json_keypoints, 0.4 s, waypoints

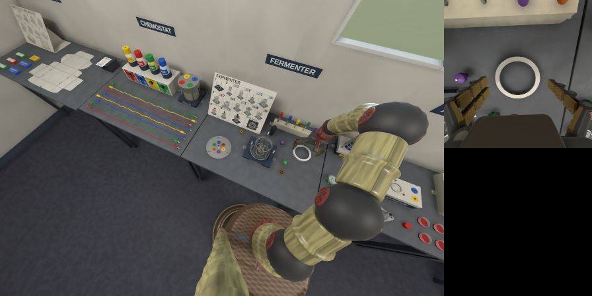R 631 -115 821, -1 0 -100, -3 -100 0, 132. Base. Camera 37 215 1722, 40 18 -90, 40 -92 0
{"arm": {"points": [631.9, -115.3, 940.8, 633.7, -38.8, 821.2, 628.6, -190.8, 820.5]}, "base": [0.0, 0.0, 0.000]}

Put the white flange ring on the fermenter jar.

{"arm": {"points": [629.8, -111.9, 909.4, 631.6, -35.5, 789.7, 626.4, -187.4, 789.2]}}
